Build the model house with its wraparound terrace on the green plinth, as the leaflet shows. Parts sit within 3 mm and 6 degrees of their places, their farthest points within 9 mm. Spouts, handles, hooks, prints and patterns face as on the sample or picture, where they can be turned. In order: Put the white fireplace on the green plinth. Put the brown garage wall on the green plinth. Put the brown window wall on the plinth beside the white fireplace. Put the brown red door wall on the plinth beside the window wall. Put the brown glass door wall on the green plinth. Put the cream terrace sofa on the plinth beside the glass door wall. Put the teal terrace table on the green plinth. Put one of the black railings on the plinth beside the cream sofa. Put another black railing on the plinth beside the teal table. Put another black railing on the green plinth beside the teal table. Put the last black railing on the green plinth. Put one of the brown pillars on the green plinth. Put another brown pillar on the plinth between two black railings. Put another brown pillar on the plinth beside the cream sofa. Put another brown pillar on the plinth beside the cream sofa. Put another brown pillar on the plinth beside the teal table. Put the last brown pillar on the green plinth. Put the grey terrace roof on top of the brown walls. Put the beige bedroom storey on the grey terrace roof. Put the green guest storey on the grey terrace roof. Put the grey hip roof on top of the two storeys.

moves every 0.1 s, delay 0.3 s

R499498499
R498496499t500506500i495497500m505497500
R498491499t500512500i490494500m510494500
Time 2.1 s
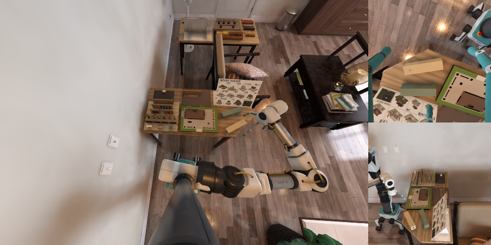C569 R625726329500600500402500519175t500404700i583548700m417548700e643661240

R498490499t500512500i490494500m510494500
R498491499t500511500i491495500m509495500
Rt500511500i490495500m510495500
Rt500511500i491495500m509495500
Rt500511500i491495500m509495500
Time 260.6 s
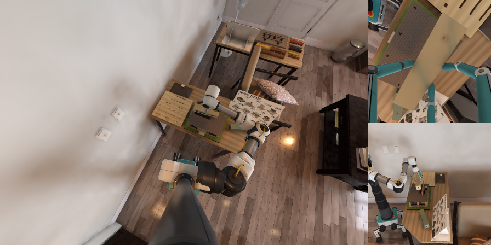C569 R544739373506599514537485592059t500458699i526520698m474520698e608684305

R498541499
R499527499
hold
R499505499
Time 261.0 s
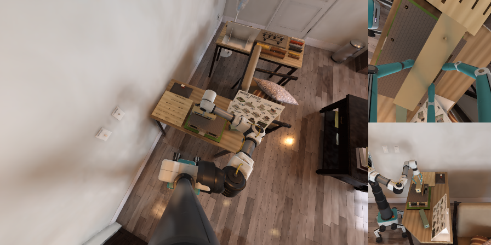C569 R544752374507599514540484590059t500458699i526520698m474520698e607691303

hold
hold
hold
R499501500t500517497i491490497m508491497
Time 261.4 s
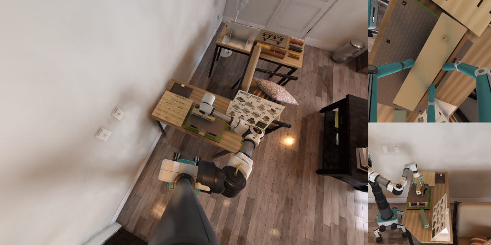C569 R544758374507599514540484590059t500458699i526520698m474520698e606693302

R500503501500500501500t500522496i485487495m514487495
R500505502i485486495m515487495
R500505502i489487496m512486496
R500504501t500520497i495487498m505488498e501498500
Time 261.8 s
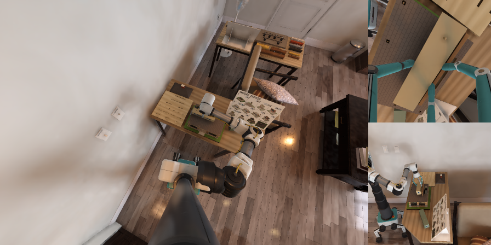C569 R544758374507599514540484590056t500458699i523519698m476520698e606693302

R499503500t500514498i496492499m503492499
Rt500505500i499497500m501497500
R499501499t500499500i500500499m500500499
Rt500499500i501500500m499500500
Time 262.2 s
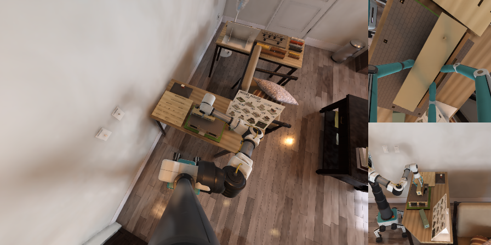C569 R544760375506599514540485590054t500458699i521520697m479520697e606694302

Rt500498500i502500500m498500500
Ri502500500m498500500
Rt500498500i503500500m497501500
Rt500497500i511502501m489502501
Rt500499500i515502502m485502502
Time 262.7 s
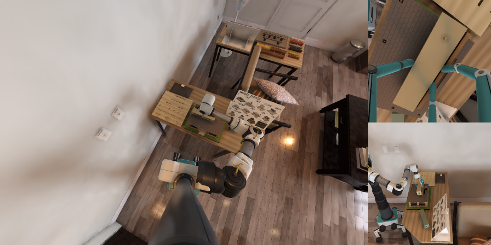C569 R544761375506599514540485590059t500455699i523521697m478521697e606694302

Rt500501500i515501502m485500502
R498498499t500500501i511500501m489500501
R498497499t500501500i507499500m492500500
R498495499i503499500m497500500
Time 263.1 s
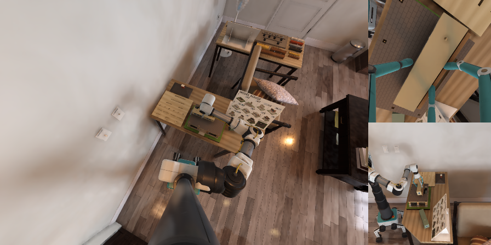C569 R544761375506599514540485590075t500453699i536524699m465524699e606694302

R499493499
R499491500i499499500m501499501
R500490500t500499500i498499500m502498501
R500490501i497499500m503499500
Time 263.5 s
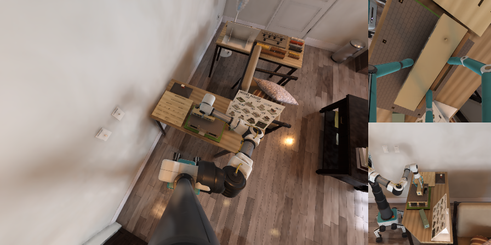C569 R544760375506599514540485590084t500455699i544524700m456524699e606693302

R499492500i497499500m503500499
hold
Ri498500500m501500500
hold
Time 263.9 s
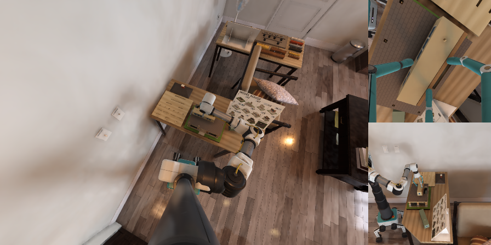C569 R545758375506599514540485590081t500454699i542523700m459523700e607692302

hold
R499498500t500506500i495497500m505497500
R499497500499500500500t500511500i490495500m509495500
R498498501497500501500t500512500i489494500m510494500
R497499503494500502500t500512500i489494500m510494500
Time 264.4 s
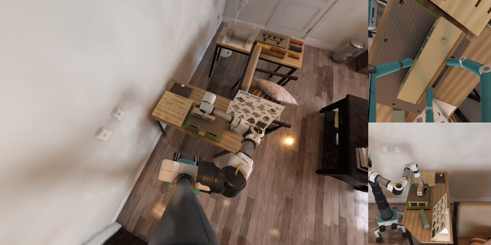C569 R544757375506599514540485590072t500458699i537521700m463521700e607692302

R496500504492500503500t500505500i496497500m505497500
R495500505491500504500t500509498i489493497m511494497
R495500505492500504500t500502500i498499500m502499500
R495500504493500504500t500502500i497498500m503498500
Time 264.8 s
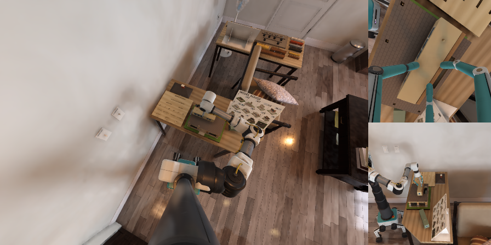C569 R544757376504599509540490591048t500471699i526515700m473515700e605692304

Rt500512497i485492496m515491496
R498501501497500501500t500501500i500500501m501500500
Ri505503502
R499501499m492505503
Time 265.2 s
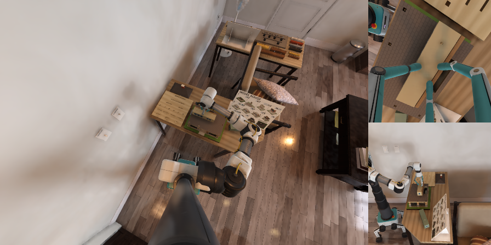C569 R543757376500600501540499591029t500478698i517510698m482510698e602691306

R498501499
R498502499
R498504499
R499506499
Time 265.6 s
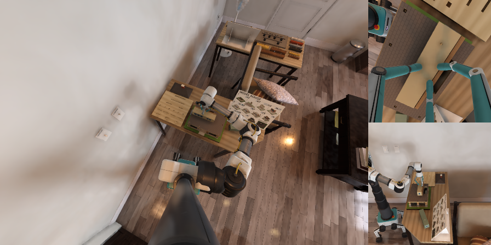C569 R543758377500600500540500591038t500475699i522513700m478513700e602691307

R499507499
R499508499
R499509499
R499511499
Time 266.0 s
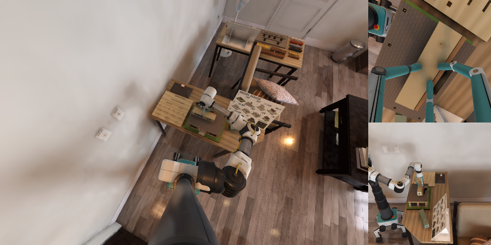C569 R542760377500600500540500591038t500475699i522513700m478513700e602692307

R499511499t500500501
Rt500502500i496498500m504498500
Rt500507499i491495498m509495498
Rt500508498i489494497m511494497
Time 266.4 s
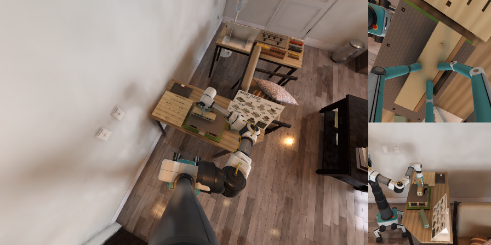C569 R543760378500600501540499591038t500474699i522512699m478512699e602692308

hold
Rt500505500i499499500m501500500
R500507500t500501502i505502502m496503502
R499499498t500500502i506503502m494503502
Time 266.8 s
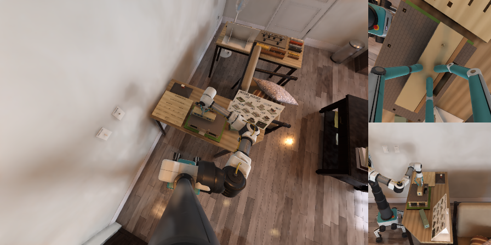C569 R542761378499600500540501592021t500478697i512507696m488507696e601692308

R496491496t500499502i506504502m494503502
R496481495i505503501
R497472494i504502501m497502501
R509472493501499500500t500497500i504502501m496503501e515486496
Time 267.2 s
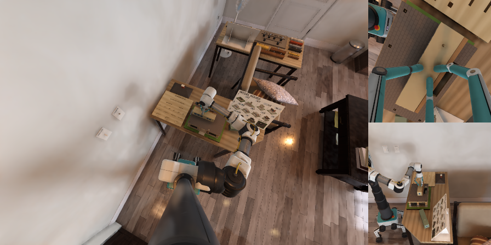C569 R542760377500600499540501591027t500478698i516509698m484509698e601692307

R524480490500497500500t500497500i504502501m496503501
R544491488500495500500t500492500i508505500m492505500
R559498485500494500500t500488500i511507500m489506500
R568504483500493500500t500484500i514508500m486508500
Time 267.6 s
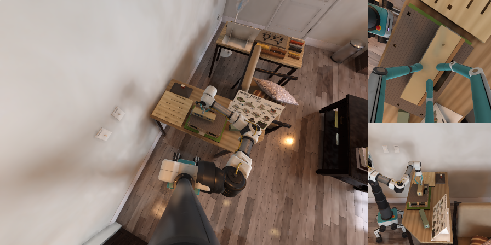C569 R546753374500600500539500592039t500474699i522513699m478513699e605689306

R571507482500492500500t500484500i514508500m485508500
R572510482500492500500t500488500i511506500m489506500
R572512483500492499500e534489459
R572512483500492499500
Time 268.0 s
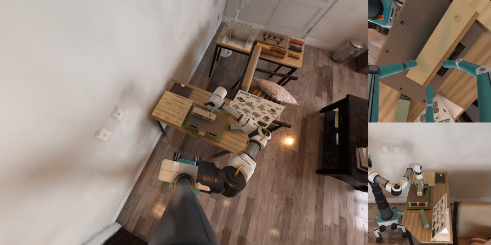C569 R563753370500600500533500594074t500456699i537521699m463522699e617687295

R572512482500492499500
R572512482500492500500
R572512482500492500500
R571513483500492500500
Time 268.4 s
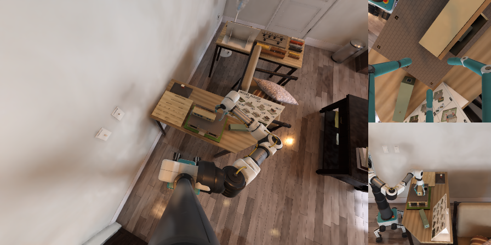C569 R585758365500600500525500597086t500450699i543525699m457525699e626684283

R570514483500493499500
R568516483500493499500
R566518484500493499500e511492477
R562523484500493499500
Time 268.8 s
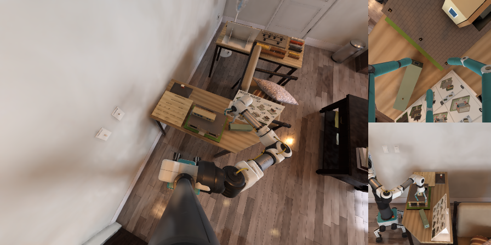C569 R607762361499600500516500599086t500450699i543525699m457525699e632681272

R557528486500494499500
R550534487500495500500
R541539489500495500500
R529539492
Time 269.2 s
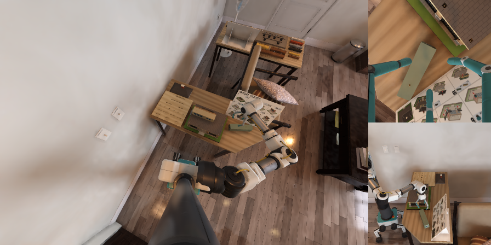C569 R627769356500600500509500600087t500450699i543525699m457525699e635679266

R517536495
R507525497501499499500
hold
hold
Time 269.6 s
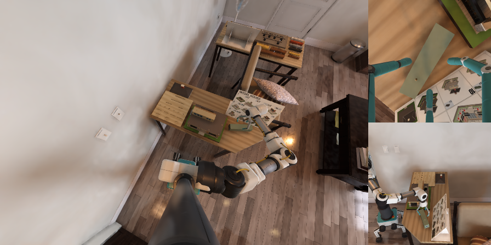C569 R638781354499600499505501600087t500450699i543525699m457525699e634682265

hold
hold
hold
R499504499
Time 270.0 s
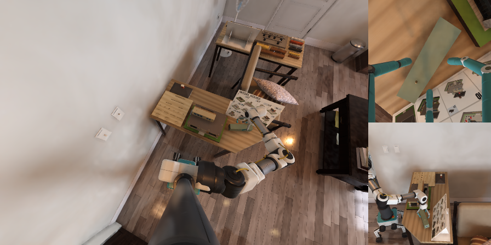C569 R639785353500600500504500600087t500450699i543525699m457525699e634684265

R499510500
R500516500
R500517500
R499513500
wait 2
